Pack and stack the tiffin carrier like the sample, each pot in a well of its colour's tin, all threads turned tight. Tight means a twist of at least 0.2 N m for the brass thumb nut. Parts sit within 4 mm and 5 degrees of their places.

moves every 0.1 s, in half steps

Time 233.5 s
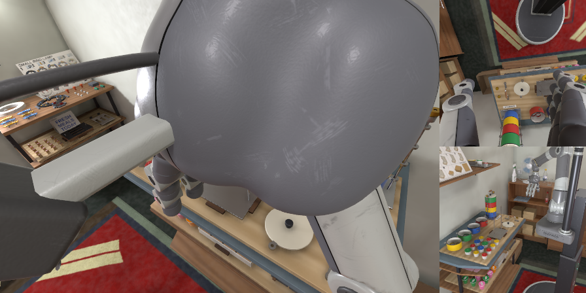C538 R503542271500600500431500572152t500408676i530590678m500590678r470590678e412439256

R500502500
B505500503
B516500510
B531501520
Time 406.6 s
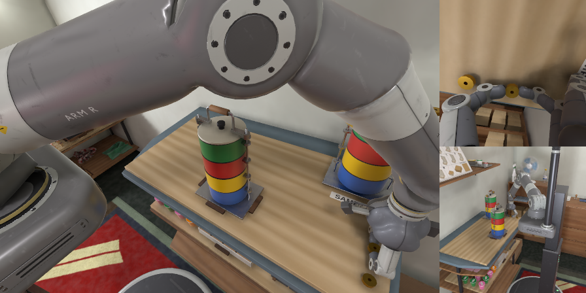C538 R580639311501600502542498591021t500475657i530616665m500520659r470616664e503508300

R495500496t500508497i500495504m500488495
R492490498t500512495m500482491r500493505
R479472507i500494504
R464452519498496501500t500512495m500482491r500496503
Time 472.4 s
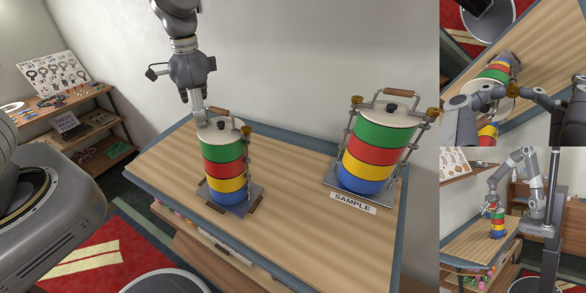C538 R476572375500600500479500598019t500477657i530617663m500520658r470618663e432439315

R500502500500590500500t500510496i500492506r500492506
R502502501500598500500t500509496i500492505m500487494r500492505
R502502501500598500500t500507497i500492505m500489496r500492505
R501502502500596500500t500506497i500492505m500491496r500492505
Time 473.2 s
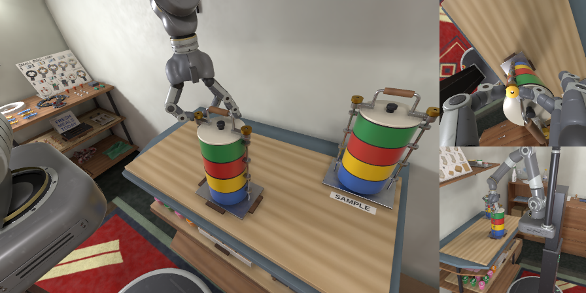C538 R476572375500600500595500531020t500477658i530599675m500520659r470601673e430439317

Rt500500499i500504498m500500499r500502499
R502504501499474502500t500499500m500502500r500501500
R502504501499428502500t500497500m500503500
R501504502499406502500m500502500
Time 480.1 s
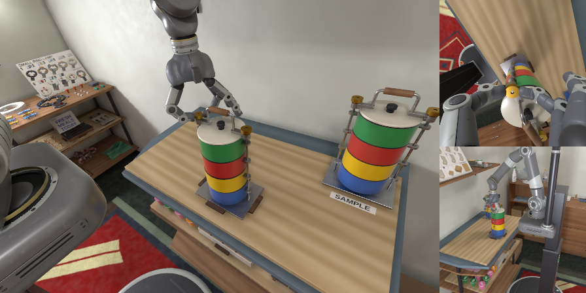C538 R476572375500600500595500530020t500477657i530604671m500520659r470604671e430439318

Rt500499500i500504498m500499500r500504497
R502504501500472500500t500499500m500501500
R502504501500426500500t500497500m500503500
R500504500500406500500
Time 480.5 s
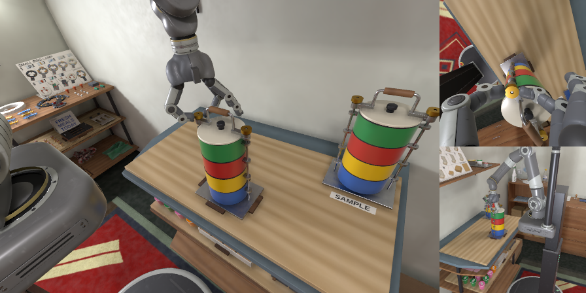C538 R477572375500600501589499545024t500474658i530608669m500521659r470608669e430439318

R500502500500402500500
R500502500500404500500
R499502502498404499500i500502499r500502499e509500490
R498502501498404499500t500505500i500516488m500497501r500517488
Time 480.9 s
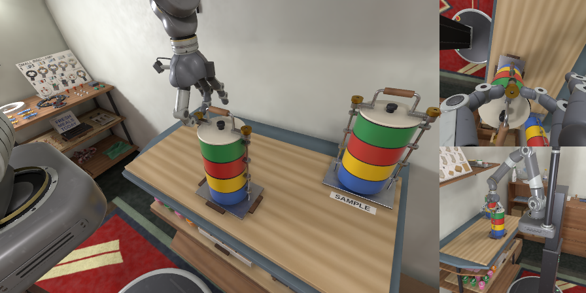C538 R476572376500600500534500594027t500473658i530609668m500523659r470608668e431439316

R500502500499404502500t500504499i500515489m500497499r500515490
R498502499499406502500t500508497i500506496m500491496r500506496
R500502500500458500500t500510495i500495504m500486492r500492506
R500504500500536500500m500488494r500492506
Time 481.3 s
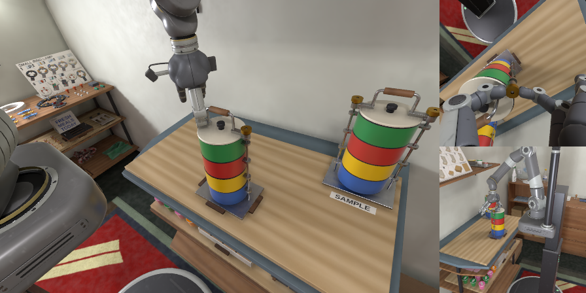C538 R476572375500600500477500597020t500477657i530619661m500520658r470619662e433439315

R500502500500584500500t500509497i500492506m500488495r500492506
R502502501500596500500t500508497i500492505m500489496r500492505
R502502501500596500500i500492505m500490496r500492505
R502502501500598500500t500506497i500492505m500491496r500492505
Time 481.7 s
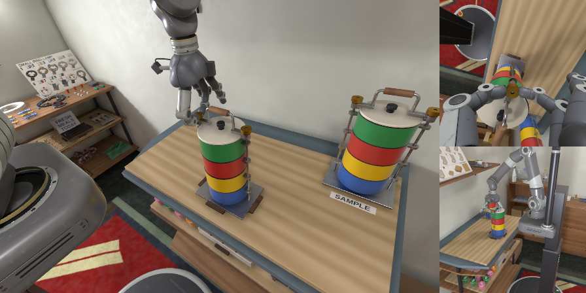C538 R476572375500600500544500590019t500477657i530610668m500520659r470609669e431439316

R502502501500596500500t500505498i500492505m500493497r500492505
R502502501500596500500i500492505m500494498r500492505
R502502501500596500500t500504498i500492504m500495498r500492504
R502502501500576500500t500503499i500497501m500497499r500498501
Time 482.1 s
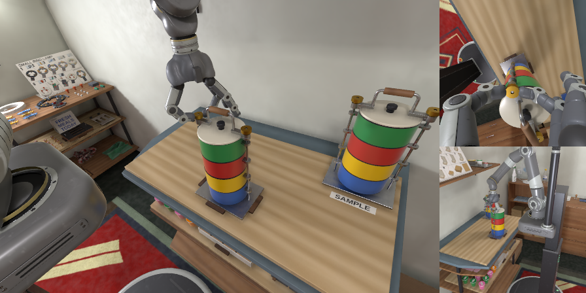C538 R476572375500600500593500535020t500477657i530601673m500520659r470601674e430439318

R502504501500538500500t500501500i500504498m500499500r500503498
R502504499499490502500t500499500i500506497m500501500
R502504501499440502500t500498499m500503499
R501504502499410502500t500498499
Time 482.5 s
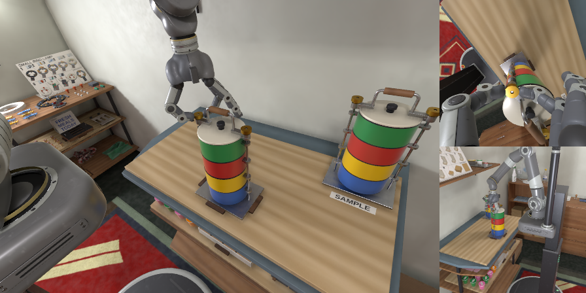C538 R477572375501600500595499531023t500475658i530604672m500521659r470604672e430439318

R500504500499402502500
R500502500500402500500t500499500m500501500
R500502500500402500500
R498502499500404500500t500502501i500508495m500501502r500507496
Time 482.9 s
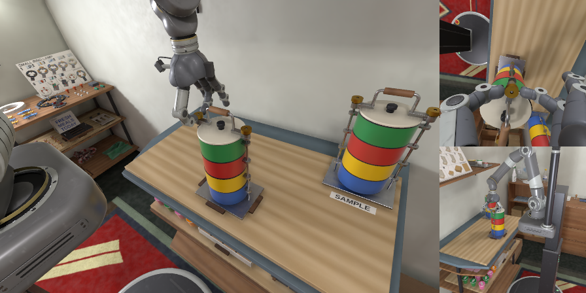C538 R477572376500600500539500592027t500473657i530604671m500523659r470604672e431439317

R498502499500404500500t500502500i500520486m500501501r500521485
R500502500500404500500t500505498i500516489m500495498r500517489
R500504500500436500500t500510496i500504498m500486494r500505497
R500504500500512500500t500514493i500493506m500479489r500493505
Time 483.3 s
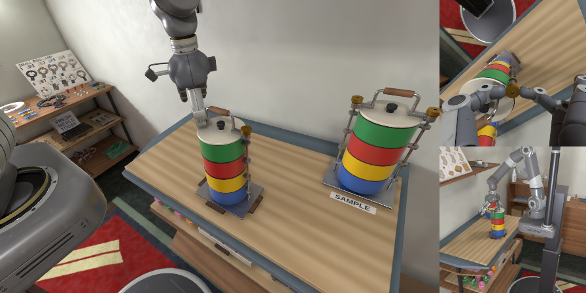C538 R476572375500600500475500597021t500476657i530621661m500520658r470621660e432439316

R502502501500574500500t500512495m500484492
R502502501500596500500i500493505m500485493r500494504
R502502501500598500500t500509496i500495504m500487494r500498501
R502502501500596500500t500508496i500495503m500488495
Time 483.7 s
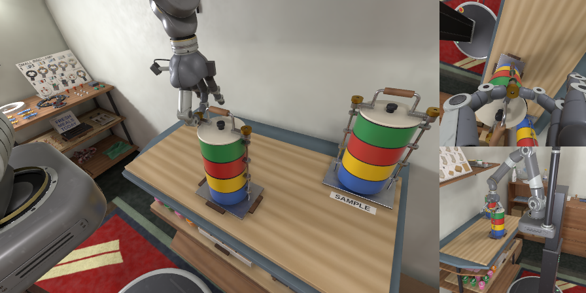C538 R476573375500600500539500592019t500477657i530611668m500520658r470606672e431439317

R502502501500596500500t500507497i500495503m500490496r500503498
R502502501500596500500t500506497i500495503m500491497
R502502501500596500500i500494503m500492497r500504497
R502502501500588500500t500505498i500495503m500493498
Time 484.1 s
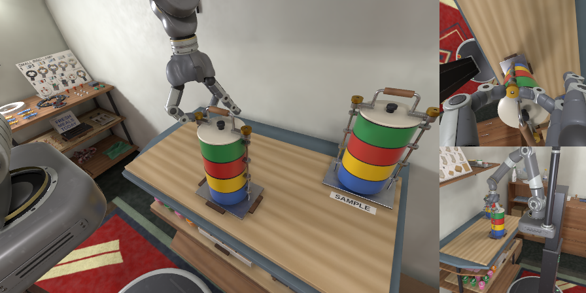C538 R476572375500600500587500549020t500477657i530606671m500520658r470605672e429439318

R502502501500550500500i500495503m500494498
R502504499t500505498i500495502m500495498
R502504499499502502500t500505498i500497501
R502504501t500504498i500498501m500496498
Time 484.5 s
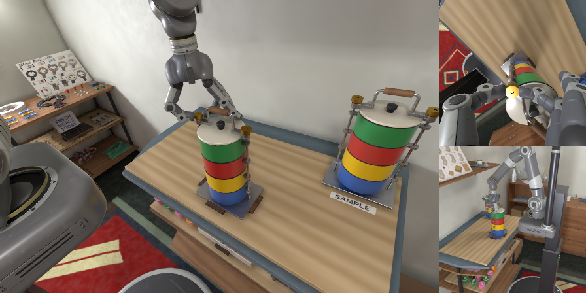C538 R476572375501600500598499519020t500476658i530599675m500520659r470605672e429439318

Ri500496502m500497498r500503498
R500502500500500500500
Ri500497501
hold
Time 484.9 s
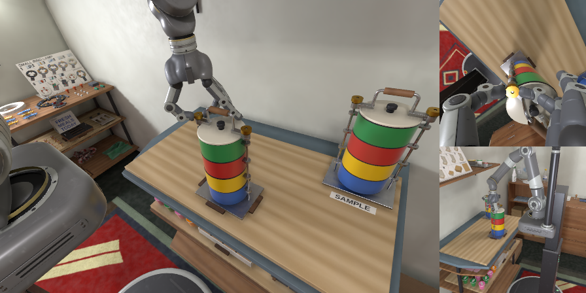C538 R476572375502600500598498519021t500476658i530596676m500521659r470605672e428439318

Ri500499500
Rt500503499m500497499r500498501
R502504501t500501500m500499500r500501499
R502504501501494504500t500499500i500501500m500501500r500501500
R502504501501460504500t500498500i500501500m500502500
R502506501499420502500t500498500m500503500
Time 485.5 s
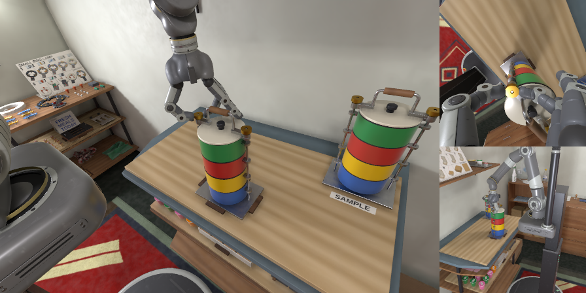C538 R476572375501600500595499532023t500475658i530595676m500522659r470605672e429439318

R502506501499404502500
R500502500499404502500t500499499i500502499
R500502500500402500500t500499499r500501499
R498502501500402500500
